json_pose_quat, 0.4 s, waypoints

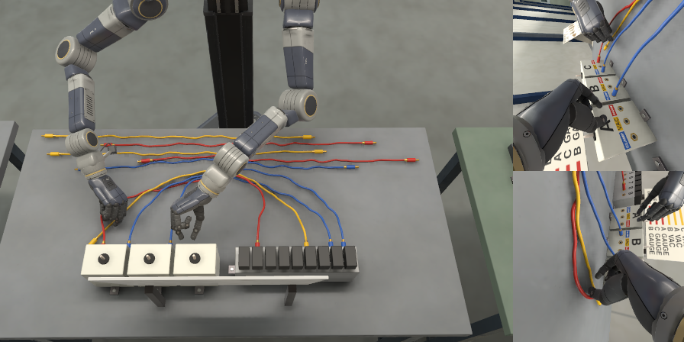R 598 -335 19, 59 -25 -76, 43 90 4, 11, tips 17 27 125, 15 63 125, 7 44 74, -10 40 66, -21 39 59. L 679 -95 114, 73 -3 -68, 0 100 -4, 7, tips 15 -31 124, 15 -63 126, 6 -44 74, -9 -40 66, -21 -39 59. Base. Camera 1076 81 1202, -47 1 -88, 1 100 0
{"right": {"position": [0.598, -0.335, 0.019], "rotation": [0.338, 0.215, 0.914, -0.059], "gripper": 0.011, "thumb": [0.017, 0.027, 0.125], "index": [0.015, 0.063, 0.125], "middle": [0.007, 0.044, 0.074], "ring": [-0.010, 0.040, 0.066], "little": [-0.021, 0.039, 0.059]}, "left": {"position": [0.679, -0.095, 0.114], "rotation": [0.401, -0.006, 0.916, -0.019], "gripper": 0.007, "thumb": [0.015, -0.031, 0.124], "index": [0.015, -0.063, 0.126], "middle": [0.006, -0.044, 0.074], "ring": [-0.009, -0.040, 0.066], "little": [-0.021, -0.039, 0.059]}, "base": [0.000, 0.000, 0.000]}

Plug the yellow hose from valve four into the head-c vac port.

{"right": {"position": [0.598, -0.335, 0.008], "thumb": [0.017, 0.028, 0.125], "ring": [-0.010, 0.040, 0.065], "little": [-0.021, 0.039, 0.060]}, "left": {"middle": [0.006, -0.043, 0.073], "ring": [-0.009, -0.041, 0.066]}}
